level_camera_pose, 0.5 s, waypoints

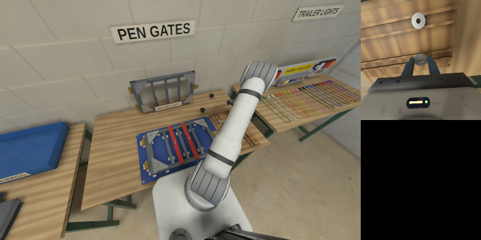R 417 708 627, 0 100 0, -24 0 97, 35. Base. Camera 776, 0 78 63, 100 0 0
R604677407500600500476500597035 B500500500

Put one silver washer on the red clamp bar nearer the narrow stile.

R569672387500600500535500594000
